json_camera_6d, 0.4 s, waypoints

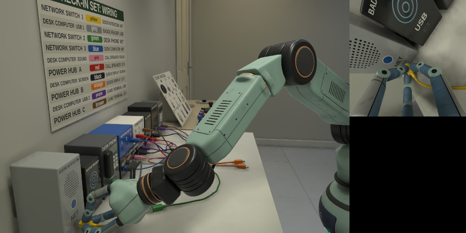R -181 221 597, -83 48 29, 52 85 9, 7, tips 0 -6 145, 12 7 146, -13 7 146. Base. Camera 381, -1 -98 -22
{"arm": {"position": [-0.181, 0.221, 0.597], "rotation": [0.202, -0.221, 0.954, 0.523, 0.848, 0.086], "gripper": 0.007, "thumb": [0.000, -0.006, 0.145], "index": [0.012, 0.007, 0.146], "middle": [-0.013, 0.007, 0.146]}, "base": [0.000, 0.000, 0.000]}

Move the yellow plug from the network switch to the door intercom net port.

{"arm": {"position": [-0.182, 0.221, 0.598], "rotation": [0.197, -0.222, 0.955, 0.530, 0.843, 0.087], "gripper": 0.010, "thumb": [0.001, 0.006, 0.138], "index": [-0.017, -0.004, 0.126], "middle": [0.015, -0.004, 0.127]}, "base": [0.000, 0.000, 0.000]}
